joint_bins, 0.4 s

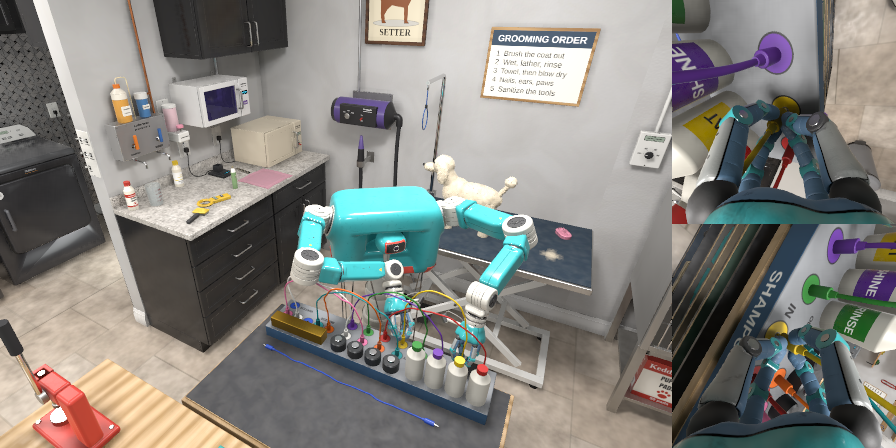R joints 89 31 -86 117 44 -86 149, 457 -27 980, 67 7 -74, 60 -64 48, 6, tips 0 -5 122, 15 0 122, 0 15 122, -6 0 123. L joints 98 44 -99 81 -77 51 -126, 583 128 981, 27 -23 -94, -96 -4 -27, 3, tips 0 5 122, 15 0 122, 0 -12 122, -4 0 122. Torso joints 465. Base. Camera 1381 -332 1923, -87 9 -48, 11 99 -1

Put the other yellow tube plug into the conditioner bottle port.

129 128 129 129 129 127 128 0 128 128 128 128 128 128 128 128 128 128 128 128 129 129 128 129 128 129 129 0 128 128 128 128 128 128 129 128 128 128 128 128 128 128 128 128
